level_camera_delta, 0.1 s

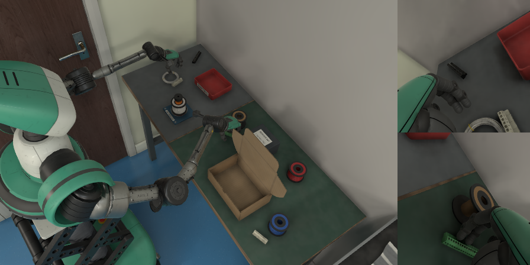R 141 1214 871, 14 99 -7, 61 -3 80, 39, tips 15 20 124, 24 73 125, 6 76 126, -10 40 66, -21 39 60. L -110 1187 1254, 7 100 7, -67 10 -74, 38, tips 15 -20 124, 24 -73 125, 6 -73 126, -10 -40 66, -21 -39 59. Base. Camera 1235, 1 81 59, 100 -1 0

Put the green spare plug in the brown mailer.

R494503492498505506499t500500500i500500500m501497499r500500500l500500500 L500512502500499500501t500500500i500499500m501500499r500500500l500500500 B500500500
